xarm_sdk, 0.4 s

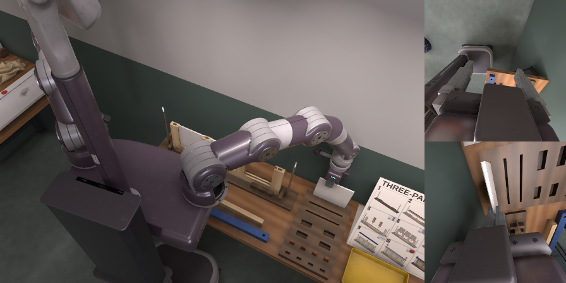R 404 -565 137, 1 0 -100, -99 17 -1, 5. L 270 373 204, -1 -1 -100, 99 -17 -1, 94. Base. Camera -400 -393 1276, 58 22 -78, 34 -94 -2
right.set_servo_cartesian([404.3, -564.9, 137.1, -179.5, 0.1, -99.8])
right.set_gripper_position(49)
left.set_servo_cartesian([270.4, 372.7, 203.7, -179.6, 0.4, 80.4])
left.set_gripper_position(850)
base.move(0.0, 0.0, 0.0)

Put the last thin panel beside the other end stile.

right.set_servo_cartesian([400.0, -562.6, 173.4, -179.6, 0.1, -99.7])
right.set_gripper_position(3)
left.set_servo_cartesian([270.4, 372.7, 203.6, -179.6, 0.5, 80.4])
